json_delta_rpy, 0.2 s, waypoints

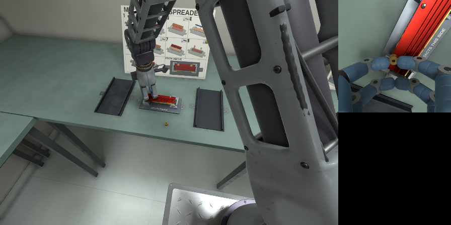R 711 371 39, 0 0 -100, -87 -49 0, 9, tips 18 -14 131, 18 11 131, -18 7 131, -18 -7 131. Camera 272 203 546, 58 10 -81, 17 -98 0

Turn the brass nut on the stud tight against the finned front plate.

{"arm": {"position": {"x": 2.8, "y": 1.5, "z": 0.0}, "rotation": {"roll": 0.0, "pitch": 0.0, "yaw": -9.0}, "grip": 0.00, "thumb": {"thumb_x": 0.0, "thumb_y": 7.0, "thumb_z": -3.0}, "index": {"index_x": 0.0, "index_y": -9.0, "index_z": -5.0}, "middle": {"middle_x": 0.0, "middle_y": -6.0, "middle_z": -5.0}, "ring": {"ring_x": 0.0, "ring_y": 7.0, "ring_z": -5.0}}}
